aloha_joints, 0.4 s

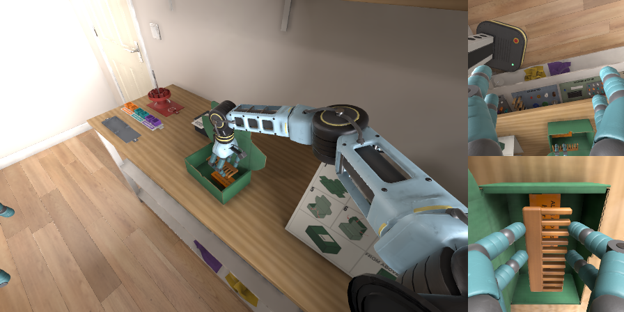R joints 87 25 -104 60 -85 75 102, 589 -178 116, 0 0 -100, -40 92 0, 44, tips 19 -29 131, 19 31 131, -19 31 131, -19 -30 131. L joints 109 75 -88 122 -75 104 64, 379 292 329, 0 0 -100, 96 26 0, 112, tips 19 66 131, 19 -67 131, -19 -67 131, -19 66 131. Torso joints 807. Base. Camera 130 -29 650, 66 -26 -71, -36 -93 0
[1.902, 1.310, -1.539, 2.125, -1.305, 1.822, 1.116, 1.00, 0.019, 0.066, 0.131, 0.019, -0.067, 0.131, -0.019, -0.067, 0.131, -0.019, 0.066, 0.131, 1.515, 0.429, -1.819, 1.052, -1.483, 1.309, 1.775, 0.40, 0.019, -0.029, 0.131, 0.019, 0.031, 0.131, -0.019, 0.031, 0.131, -0.019, -0.030, 0.131, 0.807, 0.000, 0.000, 0.000]

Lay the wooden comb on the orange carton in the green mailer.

[1.903, 1.311, -1.539, 2.127, -1.305, 1.823, 1.117, 1.00, 0.019, 0.066, 0.131, 0.019, -0.066, 0.132, -0.019, -0.066, 0.131, -0.019, 0.066, 0.131, 1.379, 0.348, -1.837, 0.893, -1.509, 1.198, 1.716, 0.26, 0.019, -0.018, 0.129, 0.019, 0.015, 0.127, -0.019, 0.014, 0.127, -0.019, -0.013, 0.127, 0.807, 0.000, 0.000, 0.000]
